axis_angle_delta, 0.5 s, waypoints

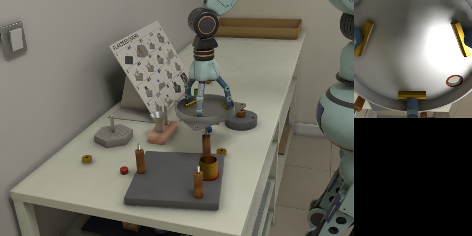R 424 256 161, -1 0 -100, -91 42 0, 125, tips 0 -71 147, 60 35 147, -61 34 147. Base. Camera 88 1356 647, 33 -85 -41, -94 -34 -5

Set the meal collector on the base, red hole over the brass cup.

position: 2.0 15.9 0.2; rotation: 0.02 -0.01 1.00 32.9; gripper: 11.0; thumb: 0.0 3.9 -0.1; index: -4.9 -2.9 -0.7; middle: 4.9 -2.9 -0.7
